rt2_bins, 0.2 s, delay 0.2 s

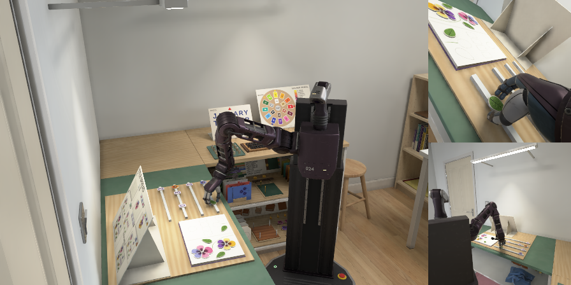R 216 -468 828, 5 3 -100, 77 -64 2, 34, tips 13 16 105, 20 63 105, 5 63 105, -8 34 55, -18 33 50. Base. Camera 1783 -24 1819, -89 -24 -39, -25 97 -3

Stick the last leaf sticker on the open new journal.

0 128 128 128 128 128 128 192 128 130 128 128 125 128 128 126 128 128 128 128 128 128 128 128 128 128
